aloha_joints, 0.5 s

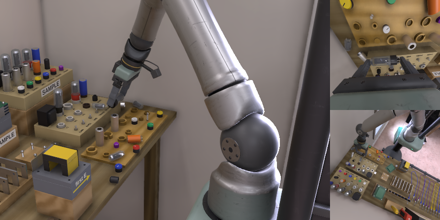R joints 31 40 -18 94 45 43 102, 525 -366 86, 36 7 -93, -5 100 6, 87. Torso joints 484. Camera -53 745 660, 31 -84 -44, -93 -36 3
[0.536, 0.693, -0.313, 1.643, 0.783, 0.758, 1.785, 0.79, 0.484]

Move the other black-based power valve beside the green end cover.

[0.869, 0.582, 0.045, 1.956, 1.229, 0.891, 1.000, 0.77, 0.484]
